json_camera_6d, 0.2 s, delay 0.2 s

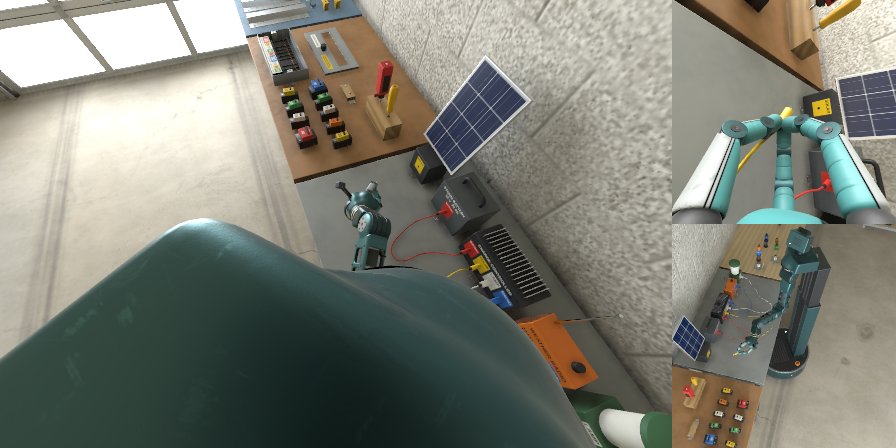R 120 -108 813, 39 -52 76, 88 -4 -48, 2, tips 0 -11 152, 5 3 150, -9 5 152. Base. Head 41 64. Camera 769, 0 -44 -90
{"arm": {"position": [0.120, -0.108, 0.813], "rotation": [-0.284, -0.850, -0.443, 0.877, -0.044, -0.478], "gripper": 0.002, "thumb": [0.000, -0.011, 0.152], "index": [0.005, 0.003, 0.150], "middle": [-0.009, 0.005, 0.152]}, "base": [0.000, 0.000, 0.000], "head": [0.723, 1.120]}

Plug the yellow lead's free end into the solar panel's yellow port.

{"arm": {"position": [0.128, -0.106, 0.812], "rotation": [-0.276, -0.853, -0.442, 0.876, -0.033, -0.482], "gripper": 0.000, "thumb": [0.000, -0.006, 0.150], "index": [0.004, 0.002, 0.150], "middle": [-0.003, 0.001, 0.149]}, "base": [0.000, 0.000, 0.008], "head": [0.722, 1.120]}
